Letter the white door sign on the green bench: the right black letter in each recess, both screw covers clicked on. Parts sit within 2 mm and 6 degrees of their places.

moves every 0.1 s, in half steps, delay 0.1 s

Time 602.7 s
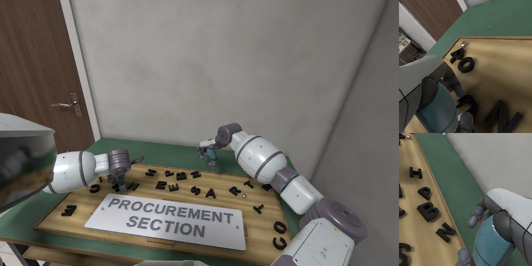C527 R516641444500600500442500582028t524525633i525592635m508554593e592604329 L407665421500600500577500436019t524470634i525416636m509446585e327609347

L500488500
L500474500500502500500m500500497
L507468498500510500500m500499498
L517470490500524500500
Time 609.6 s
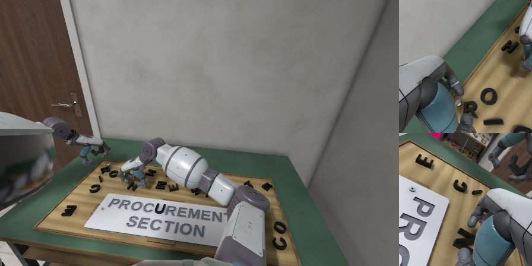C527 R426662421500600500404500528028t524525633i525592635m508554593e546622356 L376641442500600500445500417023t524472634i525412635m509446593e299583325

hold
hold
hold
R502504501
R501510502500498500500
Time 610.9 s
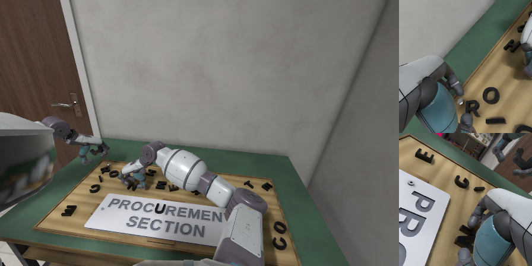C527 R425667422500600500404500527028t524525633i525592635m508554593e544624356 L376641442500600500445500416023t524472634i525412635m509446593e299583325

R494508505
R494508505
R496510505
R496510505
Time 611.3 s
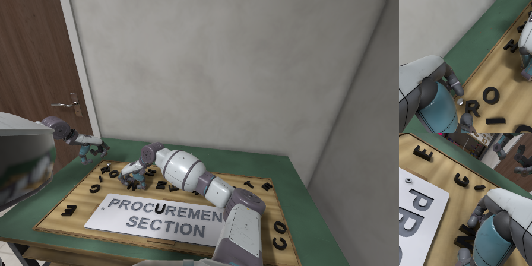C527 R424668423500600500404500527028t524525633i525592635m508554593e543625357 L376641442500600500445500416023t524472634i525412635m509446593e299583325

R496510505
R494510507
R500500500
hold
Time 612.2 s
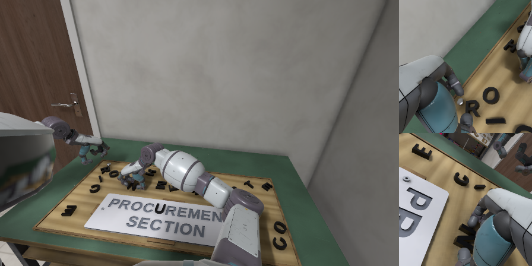C527 R424669424500600500404500527028t524525633i525591635m508554593e542625357 L376641442500600500445500416023t524472634i525412635m509446593e299583325

R502498501
R502492499
R501490498500498500500
R501490498i500500499
R500494500i500499499
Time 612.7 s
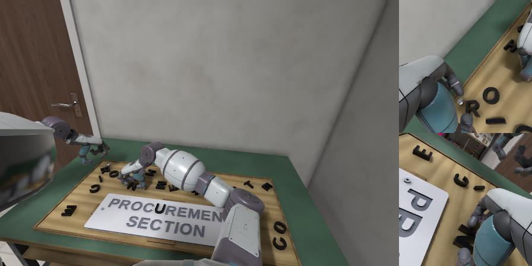C527 R424668424500600500403500526028t524525633i524592636m508554593e543625357 L376641442500600500445500416023t524472634i525412635m509446593e299583325

R500496500
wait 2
Rt500501500i500499500
Rt500505500i500496500
Ri500495500
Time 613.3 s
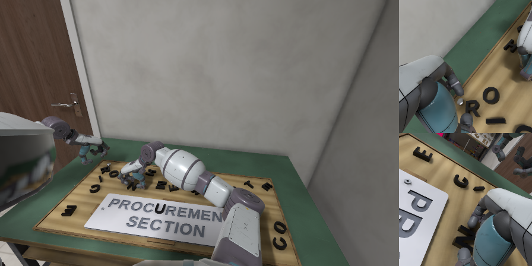C527 R424667424500600500403500526027t524525633i525591635m508554593e543624357 L376641442500600500445500416023t524472634i525412635m509446593e299583325

Rt500505500i500495500
Ri500495500
Rt500502500i500495500
Rt501500500i500499500
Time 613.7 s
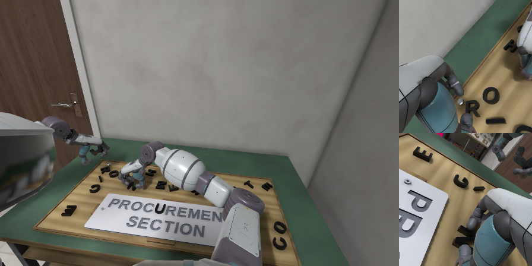C527 R424667424500600500403500526019t524530634i525584635m508554593e543624357 L376641442500600500445500416023t524472634i525412635m509446593e299583325

Rt500500499i500499499m500500499
Rt500502498i500497498m500500496
Rt500504498i501495498
Rm500500496
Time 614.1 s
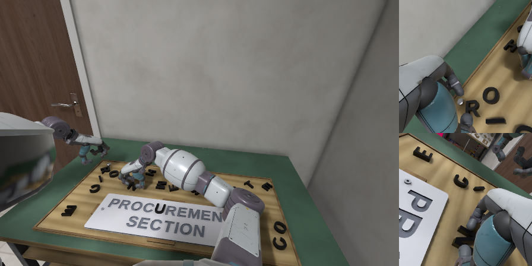C527 R424667424500600500403500526019t524530633i525584635m509555590e543624357 L376641442500600500445500416023t524472634i525412635m509446593e299583325

Rt500505499i501494499m500500496
Ri501493498m500500496
Rm500500496
Rm500500496
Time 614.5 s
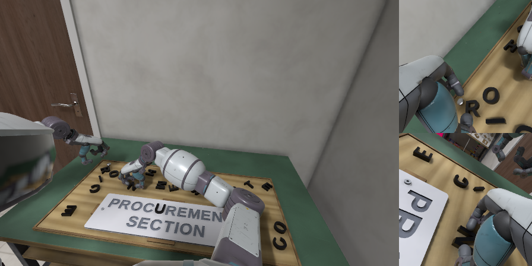C527 R424667424500600500403500526019t524531634i526584635m509555586e543624357 L376641442500600500445500416023t524472634i525412635m509446593e299583325

R500500500
R500492500m500500496
R502480499
R513468491
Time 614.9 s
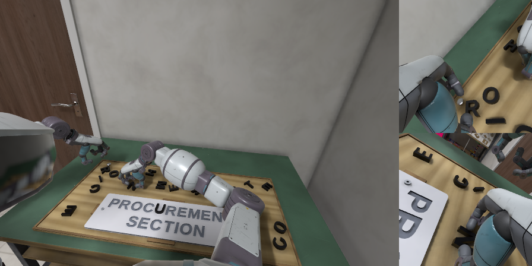C527 R424666424500600500403500526019t524530634i526584635m509555581e543624357 L376641442500600500445500416023t524472634i525412635m509446593e299583325

R529466479500498500500m500501498
R557468461500496500500
R586472442500496500500
R602480430500496500500e605488447
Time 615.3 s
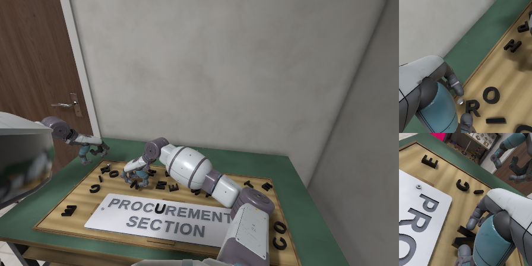C527 R435659416500600501403500524019t524530634i526584635m509556578e555622352 L375641442500600500445500416023t524472634i525412635m509446593e299583325

R607488425498494499500e608486438
R607494425498494499500e604486430
R607496427498494499500e600484423
R607500425498494499500e597480418
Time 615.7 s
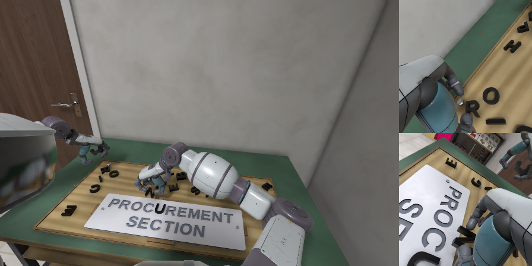C527 R457656401500600501402499520019t524530634i526584635m509556578e577619338 L376641442500600500445500416023t524472634i525412635m509446593e299583325

R607502425496494499500e594474413
R609504426496494499500
R609504426498494499500
R608508423498494499500
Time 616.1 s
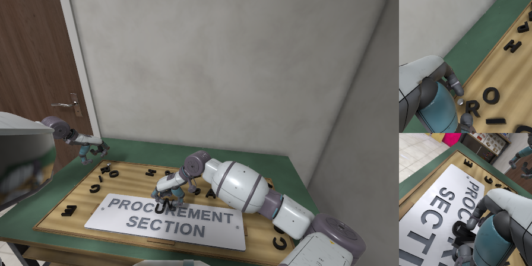C527 R480657385500600501401500516019t524530634i526584635m509556578e597613318 L376641442500600500445500416023t524472634i525412635m509446593e299583325

R607510425
R602510430498496499500
R591510437498494499500
R568514451
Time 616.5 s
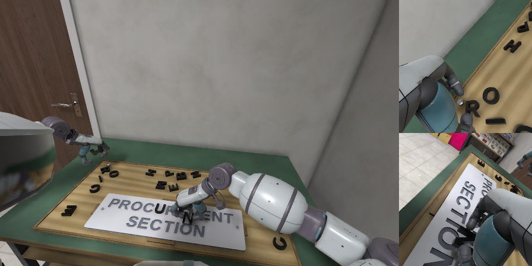C527 R499658372500600501401500514019t524530634i526584635m509556578e609605300 L376641442500600500445500416023t524472634i525412635m509446593e299583325

R546518470
R523520486
R507520496
R502516501499498498500
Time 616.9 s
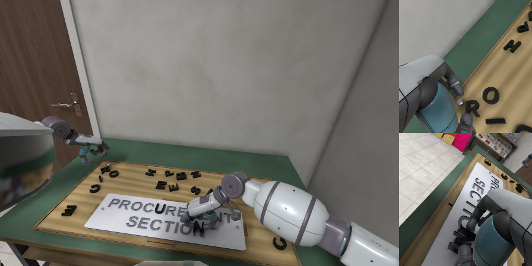C527 R507662366500600501401500512019t524530634i526584635m509556578e615598289 L376641441500600500445500416023t524472634i525412635m509446593e299583325

hold
R500500500
hold
hold
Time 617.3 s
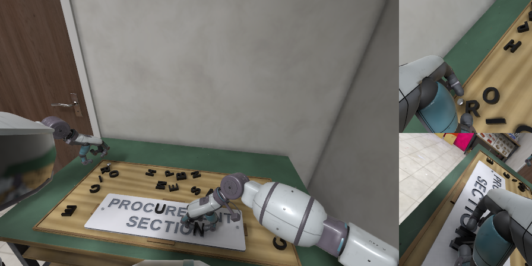C527 R507663366501600500401501511019t524530634i526584635m509556578e614599289 L376641442500600500445500416023t524472634i525412635m509446593e299583325

R500500500500502500500
R502500499
R502502499
R501506498
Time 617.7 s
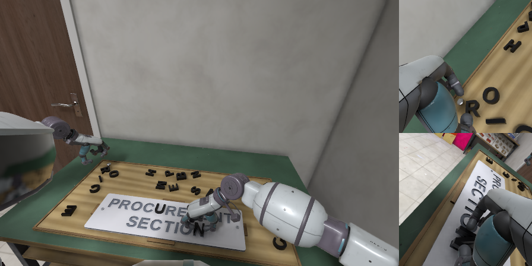C527 R508663366501600500401501512019t524530634i526584635m509556578e614599289 L376641442500600500445500416023t524472634i525412635m509446593e299583325

R500512500
R500514500
R500510500
R500506500
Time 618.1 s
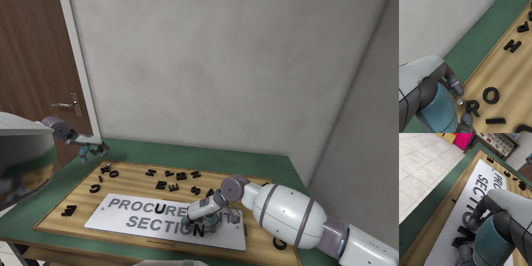C527 R508666365501600500401501512019t524530634i526584635m509556578e614599289 L376641442500600500445500416023t524472634i525412635m509446593e299583325

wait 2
R500502500t500504498i501495498
R500500500t500502499i500498499
Rt500499500i500501500
R500496500
R500486500t500498500i500501500e504488499
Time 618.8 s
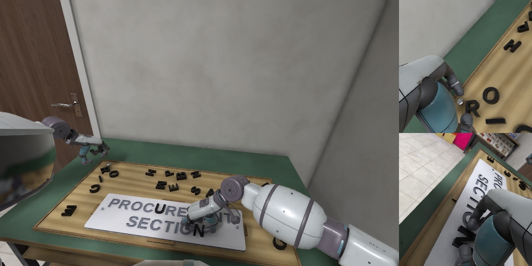C527 R508666365501600500401501512019t524530634i526584635m509556578e614599289 L376641442500600500445500416023t524472634i525412635m509446593e299583325

R501478502t500497500i499504500m500499505
R499470516500506500500t500494500i499507500m500498509
R498470537499512502500i499507500m500499510
R494476569499520502500m500500508
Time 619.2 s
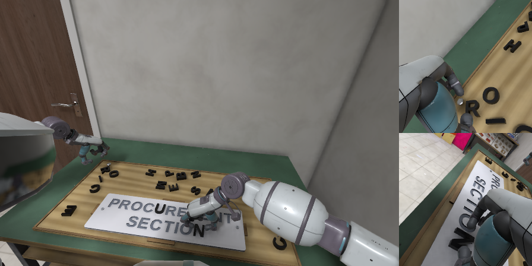C527 R508661367501600500401501514025t524527634i525588635m509554583e614598289 L376641441500600500445500416023t524472634i525412635m509446593e299583325

R492484598500528500500m500501505
R488492613500532500500m500500503
R489494618500534500500m500500502e466528565
R489500618502536501500e464524565
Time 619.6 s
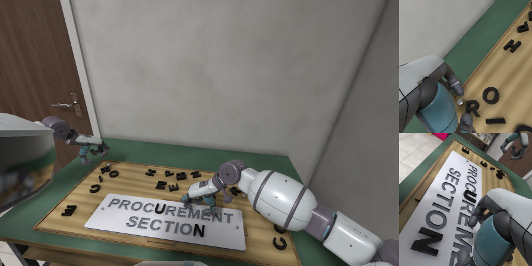C527 R506657385500600499405500532030t524523634i524593635m509554591e610603299 L376641442500600500445500416023t524472634i525412635m509446593e299583325

R489502616502534499500
R489512607502532499500
R492516598502530501500
R493520573504522501500
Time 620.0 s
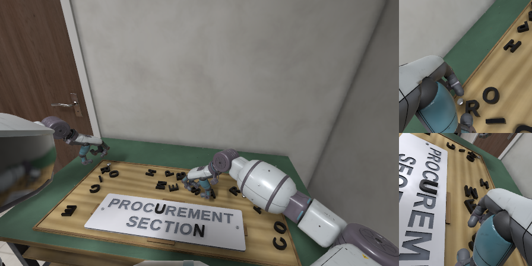C527 R504659411500600499417500556030t524523634i524593635m509554593e599610315 L376641442500600500445500416023t524472634i525412635m509446593e299583325

R495522544504514499500
R498524520
R501522504
R500514500
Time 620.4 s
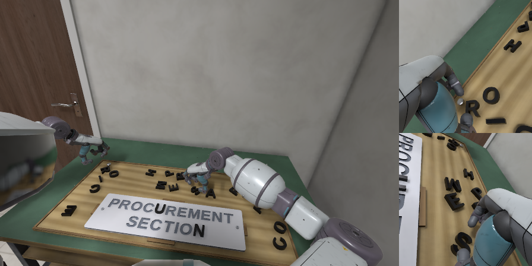C527 R503663420500600500422500563030t524523634i524593635m509554593e597613318 L376641442500600500445500416023t524472634i525412635m509446593e299583325

hold
R500500500
hold
hold
R501504498
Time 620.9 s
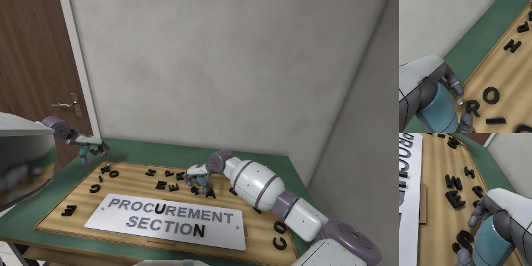C527 R503664420500600500422500563030t524523634i524593635m509554593e597613318 L376641442500600500445500416023t524472634i525412635m509446593e299583325

R503506497
R502510499
R500510500
R500510500
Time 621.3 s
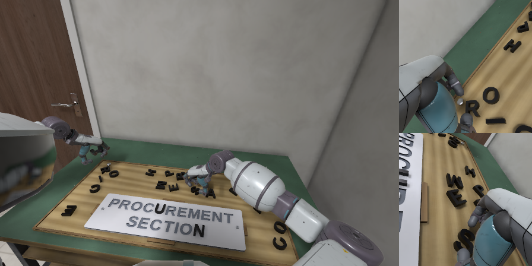C527 R503666420500600500422500563030t524523634i524593635m509554593e597614317 L376641442500600500445500416023t524472634i525412635m509446593e299583325

R500508500
hold
hold
hold
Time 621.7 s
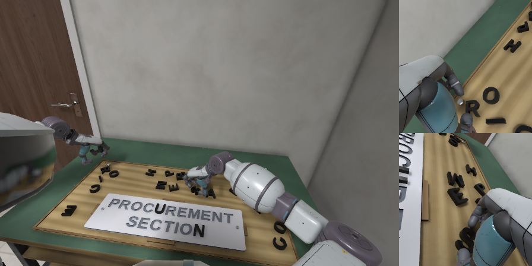C527 R503667420500600500422500563030t524523634i524593635m509554593e597614317 L376641442500600500445500416023t524472634i525412635m509446593e299583325

Rt500502500i500498500
Rt500505500i501495500
hold
Ri501495500
Ri500498500
Rt500501499i500498499
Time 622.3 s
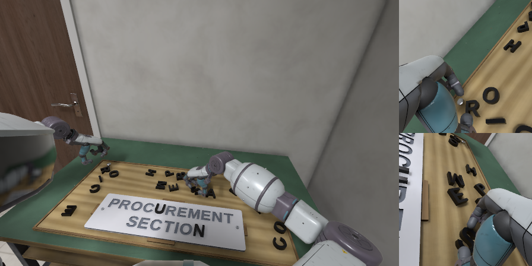C527 R503667420500600500422500563024t524527634i525589636m509554593e597614317 L376641442500600500445500416023t524472634i525412635m509446593e299583325

Rt500503498i500496498m500500497
Rt501505498i501494498m500499496
Rt500505498
Rt500506498i501493498m500500496
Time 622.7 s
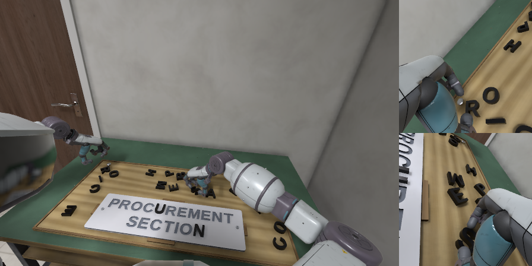C527 R503667420500600500422500563024t525527634i525588635m509554589e597614317 L376641442500600500445500416023t524472634i525412635m509446593e299583325

Rm500500496
Rm500500496
Rm500500496
R500498500
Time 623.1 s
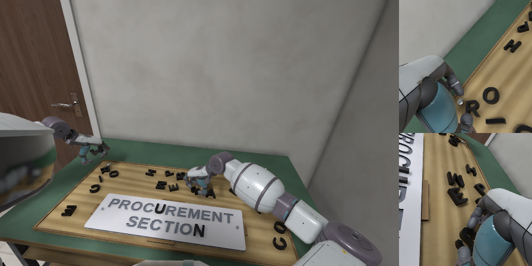C527 R503667420500600500422500563024t524527634i525588635m509554585e597614317 L376641442500600500445500416023t524472634i525412635m509446593e299583325

R500488500m500500496
R499476498e503484503
R488468490500506500500m500501497
R471466479500514500500
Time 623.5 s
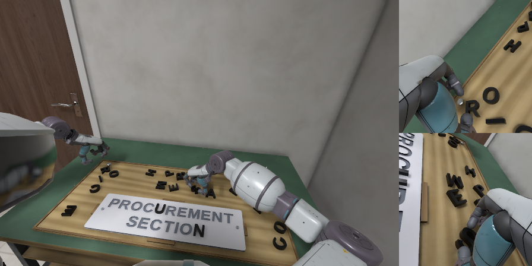C527 R503664419500600500423500563024t524527634i525588635m509554580e597612317 L376641442500600500445500416023t524472634i525412635m509446593e299583325

R443472458498524499500
R423472444500534500500
R408480436500540500500
R405488433500542500500
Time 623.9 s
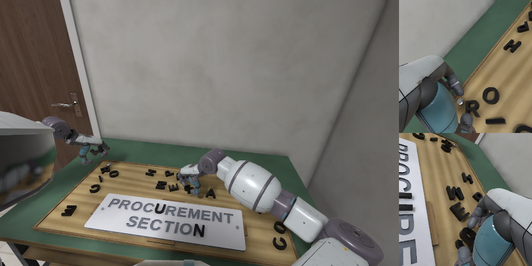C527 R493658412500600500434500575024t524527634i525588635m509555579e597613318 L376641442500600500445500416023t524472634i525412635m509446593e299583325

R406494431500544500500
R407496433500544500500
R405500433498544499500e425552555
R405504433498542499500e409556563
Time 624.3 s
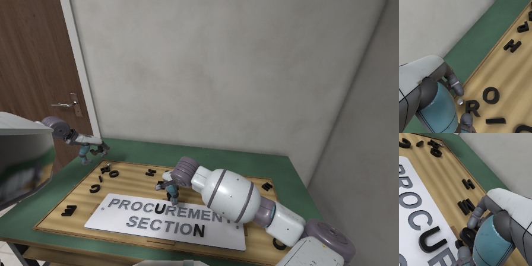C527 R470656396499600500464499593024t524527634i525588635m509555579e583625328 L376641442500600500445500416023t524472634i525412635m509446593e299583325

R403506432501542498500e392560564
R405512433499542498500e378566560
R410510436499540498500e372560554
R421514443499536498500e379554542
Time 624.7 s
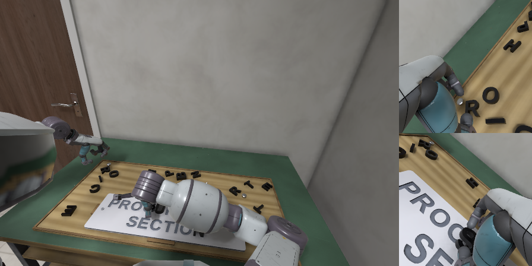C527 R451657382499600501495499600024t524527634i525588635m509555579e560637340 L376641442500600500445500416023t524472634i525412635m509446593e299583325

R441516458499526498500e407540527
R464518473499516498500
R483522487
R495520496498502499500
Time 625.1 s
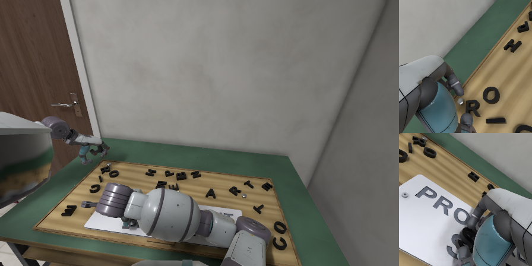C527 R440661374500600501512500599024t524527634i525588635m509555579e546644343 L375641442500600500445500416023t524472634i525412635m509446593e299583325

R500512500
hold
R500502500
hold
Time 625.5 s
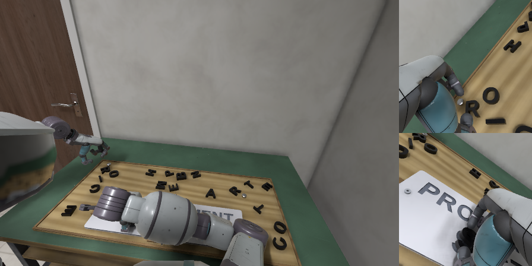C527 R440663374500600500512500599024t524527634i525588635m509555579e546645342 L376641442500600500445500416023t524472634i525412635m509446593e299583325

hold
hold
R498500499
R496502499
R496506499
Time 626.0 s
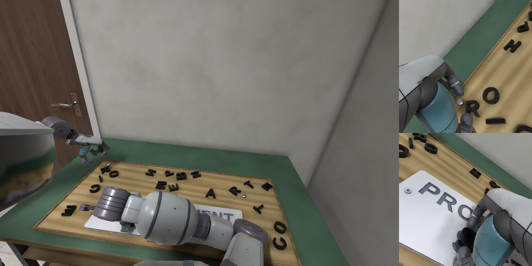C527 R439663373500600500512500599024t524527634i525588635m509555579e546645342 L376641442500600500445500416023t524472634i525412635m509446593e299583325

R498510499
R500512500
R502514501
R502510501
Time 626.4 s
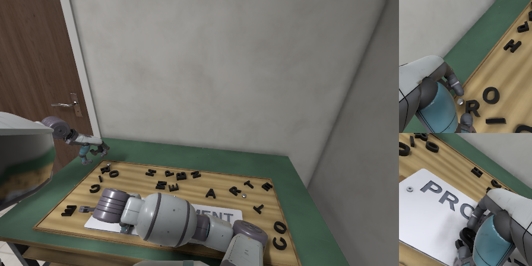C527 R439665373500600500512500599024t524527634i525588635m509555579e546646341 L376641442500600500445500416023t524472634i525412635m509446593e299583325

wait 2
Rt500503499i501496499
R499500502t501500500i500499500
R499498502t500499500i500501500
R500496500
R500488500t500498500i500502500
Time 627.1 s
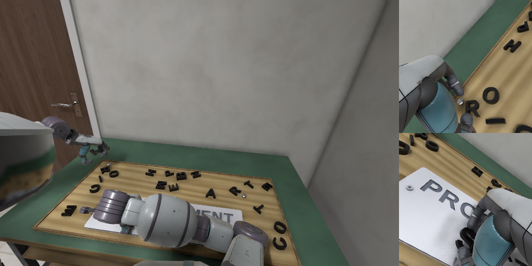C527 R439666374500600500512500599025t525526634i525588635m509555579e546646341 L376641442500600500445500416023t524472634i525412635m509446593e299583325

R501478502t500497500i500504500m500499503
R508470517m500500507e504480516
R515470536501498498500m500500507
R523474569m500500508
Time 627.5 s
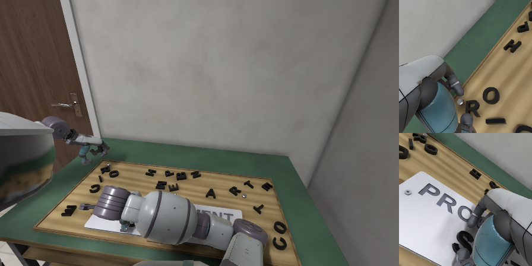C527 R440661376500600500512500599030t525524634i525592635m509554584e547642344 L376641441500600500445500416023t524472634i525412635m509446593e299583325

R533482595m500500507e531466509
R540488612e538462507
R541494616502498501500t499501500m500500503e536464506
R541500616e528472504
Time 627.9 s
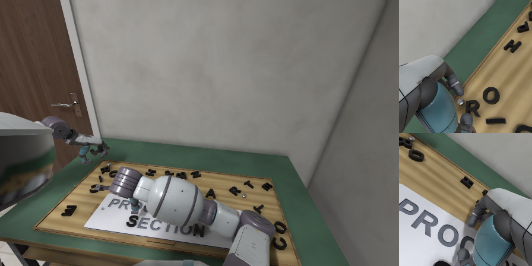C527 R447657396501600500511500599030t525523634i525593635m509554592e553635346 L376641442500600500445500416023t524472634i525412635m509446593e299583325

R541504616502498501500e522476504
R539508609e515480504
R534514597502498501500e510486503
R525520572e506494500
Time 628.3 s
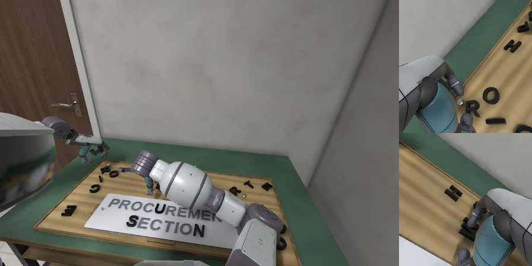C527 R455659419501600499510501600029t524524634i525593635m509554593e556630347 L376641442500600500445500416023t524472634i525412635m509446593e299583325

R516522544
R509524519
R502522507
R500514500
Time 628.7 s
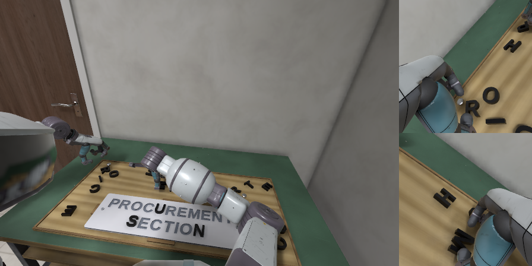C527 R459663428501600500509500600029t524524634i525593635m509554593e556631347 L376641442500600500445500416023t524472634i525412635m509446593e299583325

hold
hold
hold
R500504500
R502508499
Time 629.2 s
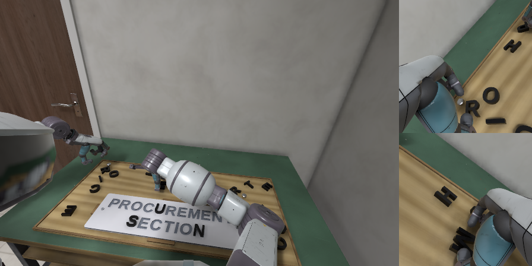C527 R458664428501600500509500600029t524524634i525593635m509554593e556632346 L376641442500600500445500416023t524472634i525412635m509446593e299583325

R502510499
R502510501
R500510500
R500508500
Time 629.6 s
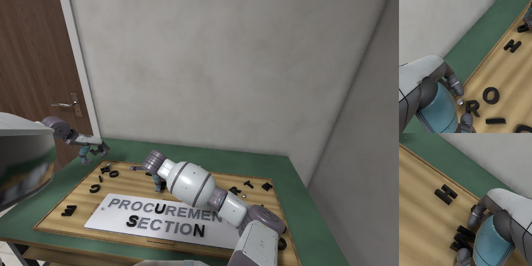C527 R459666428501600500509500600029t524524634i525593635m509554593e556632346 L376641442500600500445500416023t524472634i525412635m509446593e299583325

hold
R500502500
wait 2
Rt500501500i499498500
Rt500504500i500495500
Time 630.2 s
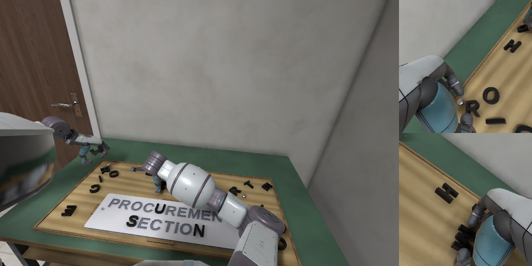C527 R459667428501600500509500600029t524524634i525593635m509554593e556633345 L376641442500600500445500416023t524472634i525412635m509446593e299583325

hold
Rt500505500i501495500
Rt500502500i500498500
Rt500501499i500498499m500500499
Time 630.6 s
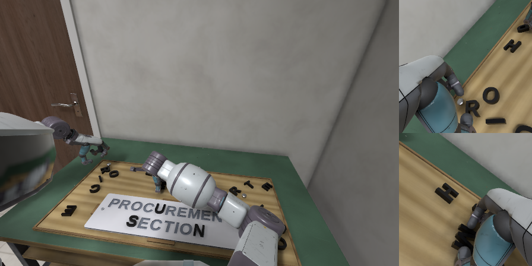C527 R459667428501600500509500600024t524527634i525588636m509554593e556633345 L376641442500600500445500416023t524472634i525412635m509446593e299583325

Rt501503498i501496498m500500497
Rt501505498i501494498m500499496
Rm500500496
Rt500506498i501493498m500500496
Rm500500496
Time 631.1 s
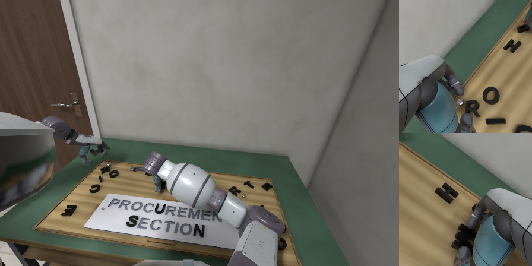C527 R459667428501600500509500600024t524527634i525588635m509554588e556633345 L376641442500600500445500416023t524472634i525412635m509446593e299583325

Rm500500496
hold
R500498500m500500496
R500488500
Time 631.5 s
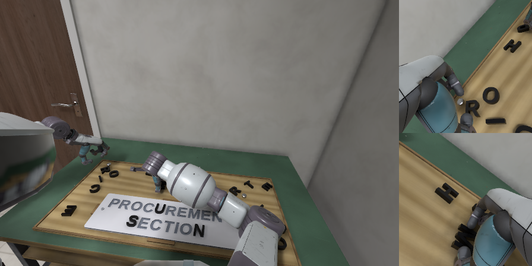C527 R459667428501600500509500600024t524527634i525588635m509554584e556633345 L376641442500600500445500416023t524472634i525412635m509446593e299583325

R502476499m500500497
R512468489500490500500m500501498
R526468476500476500500e551474482
R546468457500454500500m500502498e591464458
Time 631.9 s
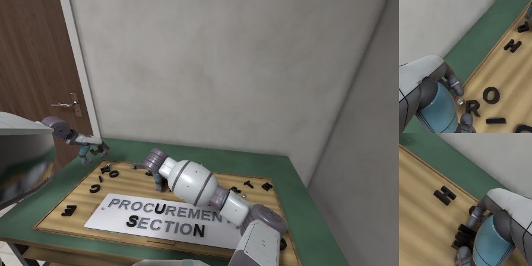C527 R461662425501600500501500600024t524527634i525588635m509555580e561630344 L375641442500600500445500416023t524472634i525412635m509446593e299583325

R565472440499436502500e617456434
R578482427498426501500e629452417
R578488425498422501500e620446410
R578496425498422501500e607442411
